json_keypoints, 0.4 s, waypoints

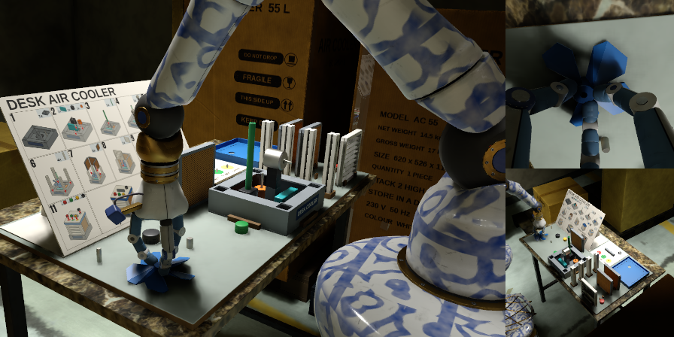R 504 80 39, 0 0 -100, 83 -56 0, 15, tips 0 -24 146, 10 7 146, -10 6 146. Base. Camera 45 583 437, 47 -82 -32, -85 -52 6
{"arm": {"points": [504.0, 79.8, 158.7, 489.6, 89.5, 38.6, 518.9, 69.8, 38.7], "thumb": [0.0, -23.7, 146.3], "index": [9.7, 6.7, 145.6], "middle": [-9.6, 6.2, 145.6]}, "base": [0.0, 0.0, 0.000]}

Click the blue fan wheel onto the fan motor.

{"arm": {"points": [497.1, 56.4, 181.2, 488.9, 62.0, 61.2, 506.0, 50.5, 61.2], "thumb": [0.0, -14.7, 143.3], "index": [1.7, -0.3, 140.6], "middle": [-0.6, -0.8, 140.6]}, "base": [0.1, 0.0, 0.000]}
